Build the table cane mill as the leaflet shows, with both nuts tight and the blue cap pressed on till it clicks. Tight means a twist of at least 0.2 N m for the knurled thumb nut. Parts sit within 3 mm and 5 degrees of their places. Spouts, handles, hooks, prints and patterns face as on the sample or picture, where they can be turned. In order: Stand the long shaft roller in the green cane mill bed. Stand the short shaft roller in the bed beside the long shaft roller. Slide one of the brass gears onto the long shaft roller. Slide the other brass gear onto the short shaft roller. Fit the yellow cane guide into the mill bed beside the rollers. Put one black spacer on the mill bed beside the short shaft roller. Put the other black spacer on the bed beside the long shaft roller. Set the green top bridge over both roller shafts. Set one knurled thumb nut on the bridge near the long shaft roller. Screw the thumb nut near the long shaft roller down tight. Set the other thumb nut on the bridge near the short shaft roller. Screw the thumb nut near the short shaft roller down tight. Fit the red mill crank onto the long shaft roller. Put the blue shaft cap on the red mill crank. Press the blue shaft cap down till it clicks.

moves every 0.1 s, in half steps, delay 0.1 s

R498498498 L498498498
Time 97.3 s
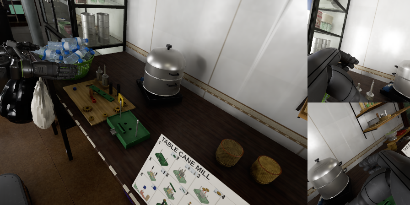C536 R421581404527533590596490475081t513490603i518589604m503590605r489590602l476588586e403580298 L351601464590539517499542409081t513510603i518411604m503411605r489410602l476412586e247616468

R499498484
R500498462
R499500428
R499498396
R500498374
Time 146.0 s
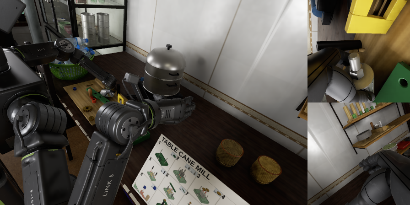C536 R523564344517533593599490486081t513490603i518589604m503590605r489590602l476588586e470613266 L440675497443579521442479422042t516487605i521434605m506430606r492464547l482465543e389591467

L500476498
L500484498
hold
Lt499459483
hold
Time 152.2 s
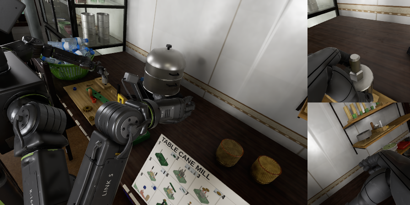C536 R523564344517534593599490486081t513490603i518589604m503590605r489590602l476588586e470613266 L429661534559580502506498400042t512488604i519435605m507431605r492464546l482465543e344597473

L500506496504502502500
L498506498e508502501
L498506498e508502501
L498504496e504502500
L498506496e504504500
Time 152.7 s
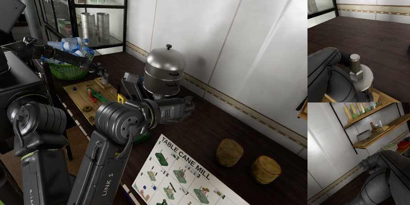C536 R523564344517534593599490486081t513490603i518589604m503590605r489590602l476588586e470613266 L429664534559581503505500400042t513488604i519435605m507431605r492464546l482465543e345598473

L498504496e504504500
L498506496e506502500
L498504496
L496502496
L496498498
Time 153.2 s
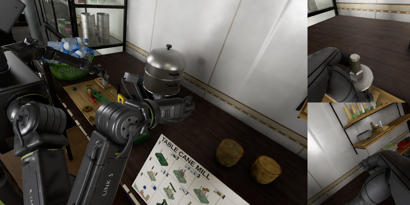C536 R523564344517533593598490486081t513490603i518589604m503590605r489590602l476588586e470613266 L429666534559581503505500400042t513488604i519435605m507431605r492464546l482465543e346599473

hold
hold
L498494498
hold
hold
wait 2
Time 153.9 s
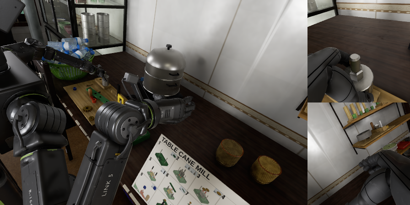C536 R523564344517533593599490486081t513490603i518589604m503590605r489590602l476588586e470613266 L429666534559581503505500400042t513488605i519436605m507432605r492464546l482465543e346599473

L498498498t503474494i499513498m499513497
Lt500498500i500501500m500501500
Lt500501500i500499500m500499500
Lt500501500i500498500m500499500
Lt500501500i500498500m500498500
Lt500501500i499498500m500498500
Lt500508499i500493500m500493500r500501501l500500501
Lt500511499i500488500m499488500r500502505l500502504
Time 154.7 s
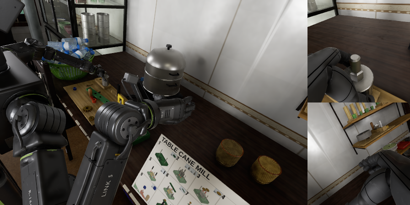C536 R523564344517533593598490486081t513490603i518589604m503590605r489590602l476588586e470613266 L429666534559581503505500400049t513492605i519432606m506428605r492464547l482465543e346599473

Lt500509500r500501504l500501503
Lt500504500i500495500m499496500r499500505l501502503
Lm500501500r500501505l501502503
Lt500499500m500503500r500501506l501501503
L500498498500502502500r500501505
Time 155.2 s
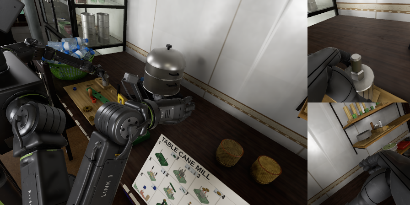C536 R523564344517533593599490486081t513490603i518589604m503590605r489590602l476588586e470613266 L429666534559581503505500400069t513501604i520421606m506419605r492466553l482468548e346599473

L500498498500504506500r500500504
L502494500501510514500l500500501
L502488500504514524500
L502482500504518530500
L502478498504520534500
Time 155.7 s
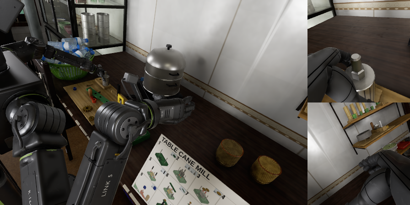C536 R523564344517533593598490486081t513490603i518589604m503590605r489590602l476588586e470613266 L428666534551586501499502400068t513501604i520421606m506420605r492466557l482468550e349595474

L502478498504522536500
L502482498504522536500r500500499
L502484498504520536500
L500486498504520536500r500500498e536470502
L500486498504520536500
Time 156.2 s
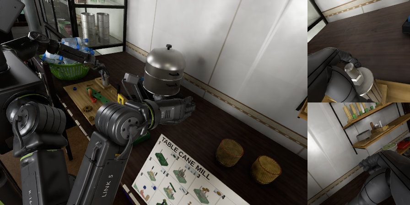C536 R523564344517533593598490486081t513490603i518589604m503590605r489590602l476588586e470613266 L428662533526597498483503402068t513501604i520421606m506420605r492466557l482468550e355589475

L500488498504520536500
L500488498504518530500e526496500
L500492498504514524500e514504499
L500494500503510516500
L498496500
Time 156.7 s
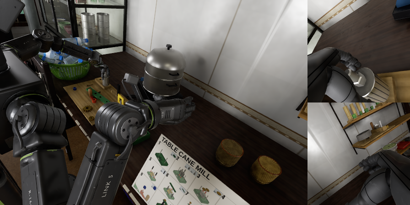C536 R523564344517533593599490486081t513490603i518589604m503590605r489590602l476588586e470613266 L428660533503600499469500405068t513501604i520421606m506420605r492466556l482468550e360587474

hold
hold
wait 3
L498502500
hold
hold
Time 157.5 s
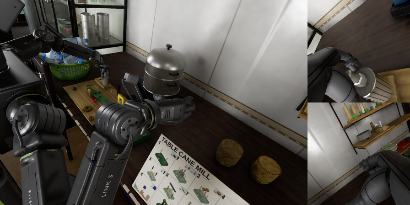C536 R523564344517533593599490486081t513490603i518589604m503590605r489590602l476588586e470613266 L428660534500600500468500405068t513501604i520421606m506420605r492466556l482468550e360587474

hold
L498506500
L498516500500500502500
L498522500
L498520500
L498514500
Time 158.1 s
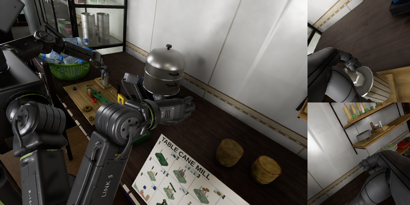C536 R523564344517533593599490486081t513490603i518589604m503590605r489590602l476588586e470613266 L428663534500600500468500405068t513501604i520421606m506420605r492466556l482468550e362588474

hold
hold
Lt500496500i500501499m500503500
Lt500494500i500503499m500505500
Lt500494500i500504500m500505500
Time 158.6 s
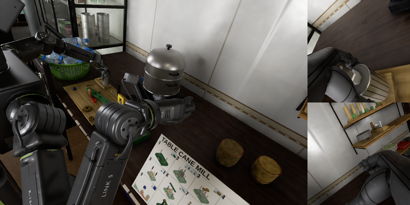C536 R523564344517533593599490486081t513490603i518589604m503590605r489590602l476588586e470613266 L428665534499600500468500405065t513499604i519422605m506422605r492466556l482468550e362589474

Lt500494500i500506500m500505500
Lt500494500i500506500m500505500
Lt500495500i500505500m500505500
Lt500495500i500506500m500505500
Lt499500500i500501500m500502500
Lt501484499i500508500m500507499r500500499l500499499
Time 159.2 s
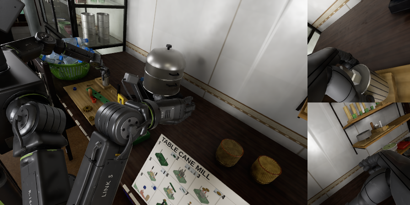C536 R523564344517533593599490486081t513490603i518589604m503590605r489590602l476588586e470613266 L428665534499600500468500405049t513492604i520430605m505430605r492466556l482468550e362589474

Lt502467492i499516498m499515496r500500497l500500498
Lt504456484i498523496m499521493l501500498
Lr500500497l501500498
Lt505456483i498525495m500523493l501499498
Lr500500498l500500498
Lr500500498l500500498
hold
Lt506456482r500500498l500499498
L500498498
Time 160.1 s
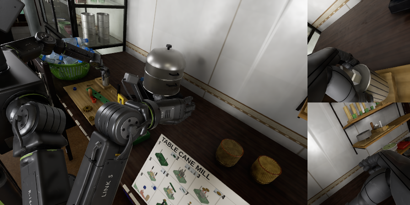C536 R523564344517533593599490486081t513490603i518589604m503590605r489590602l476588586e470613266 L428665534499600500468500405045t512488605i520431605m505431605r492466549l482466544e362589474

L500496498
L500492498r500499498l500499499
L500488498
L500484500
L498480498
L498480498r499499499
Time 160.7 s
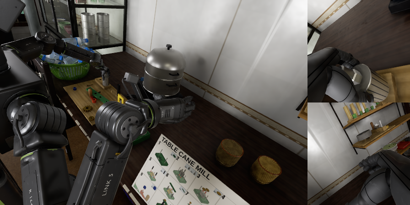C536 R523564344517534593599490486081t513490603i518589604m503590605r489590602l476588586e470613266 L428664534499600499468499405045t513488605i520431606m505431605r492466548l482465543e362589474

L498480498
hold
L498482498
hold
hold
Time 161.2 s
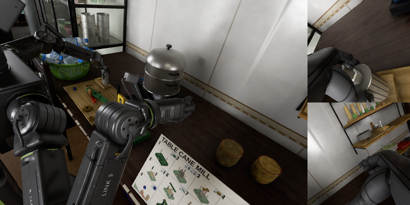C536 R523564344517533593599490486081t513490603i518589604m503590605r489590602l476588586e470613266 L428662534499600500468499405045t513488605i520431606m505431605r491465547l482465543e361588474

hold
hold
hold
L500490496
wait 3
L498472496
L498450496
L500426496
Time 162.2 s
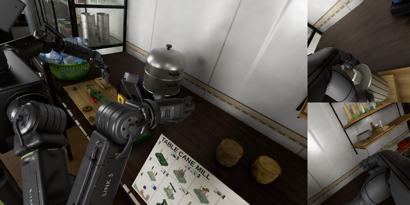C536 R523564344517534593599490486081t513490603i518589604m503590605r489590602l476588586e470613266 L428659534499600500468500405045t513488605i520431606m505431605r491465547l482465543e360586474

L503414490500502498500
L518410463500508498500e484452497
L532412432500514500500
L546420407500518500500
L553428394500522500500
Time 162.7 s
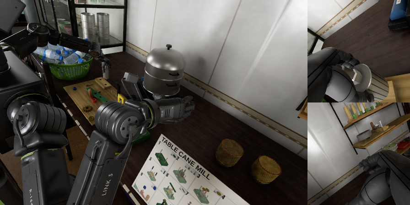C536 R523564344517533593599490486081t513490603i518589604m503590605r489590602l476588586e470613266 L433642525500600500462500408045t514488605i520431606m505431605r491465547l482465543e356577474

L555436388500522500500e504462494
L555440388498524500500e514462493
L557440388498524500500e522464493
L559444386498524498500e528468492
L559448384498524498500e534472492
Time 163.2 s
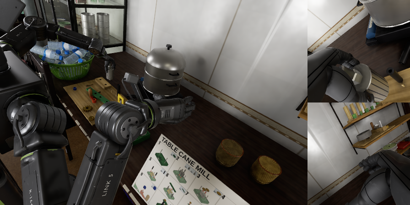C536 R523564344517533593598490486081t513490603i518589604m503590605r489590602l476588586e470613266 L445630500500600500446500416045t514488605i520431606m505431605r491465547l482465543e358569472

L559452382498524498500e539472489
L559458382500524500500e547476489
L559462382500524500500e553476487
L559470382498526498500e559478484
L559476382498526498500e563478480
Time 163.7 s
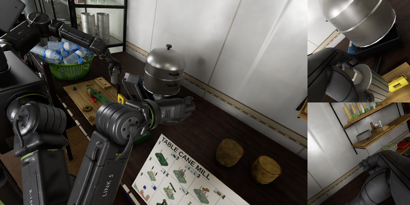C536 R523564344517533593599490486081t513490603i518589604m503590605r489590602l476588586e470613266 L459622475500600499431500427045t514488605i520431606m505431605r491465547l482465543e368564470

L558480380498526498500e567482478
L558486380500524498500e573488475
L559496382498524498500e576494473
L559508384498524498500e580502469
L555528390498524498500e580512469
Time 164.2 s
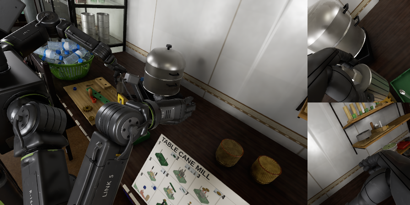C536 R523564344517533593599490486081t513490603i518589604m503590605r489590602l476588586e470613266 L473622448500600499419499442045t514488605i520431606m505431605r491465547l482465543e384561464

L550548399500522498500e578526469
L535576422500516498500e571544475
L523600448500512498500e557562484
L508616475e540568493
L499618492e528572498
